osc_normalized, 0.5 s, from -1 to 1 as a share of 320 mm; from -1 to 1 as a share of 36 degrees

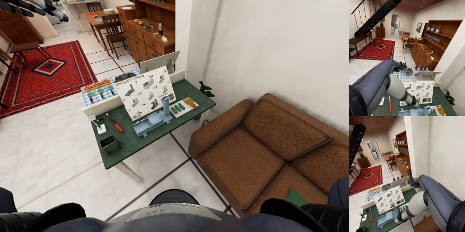R 475 -268 1534, 19 73 -66, 98 -13 13, 96, tips 15 -12 123, 21 106 124, 4 106 125, -13 107 122, -28 104 102. L 495 277 1471, 60 -47 -65, -70 -70 -13, 96, tips 15 12 123, 21 -106 124, 4 -106 125, -13 -107 122, -28 -104 102. Base. Head -1 52. Camera 125 -3 1526, 62 -1 -78, -2 -100 0

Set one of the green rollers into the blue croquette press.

[0.001, 0.003, 0.001, 0.000, 0.000, 0.000, -1.00, 0.000, 0.000, 0.000, 0.000, 0.000, 0.000, 0.000, 0.000, 0.000, 0.000, 0.000, 0.000, 0.000, 0.000, 0.000, -0.003, 0.003, 0.001, 0.000, 0.000, 0.000, -1.00, 0.000, 0.000, 0.000, 0.000, 0.000, 0.000, 0.000, 0.000, 0.000, 0.000, 0.000, 0.000, 0.000, 0.000, 0.000, 0.416, 0.056, 0.441, 0.000, 0.000]
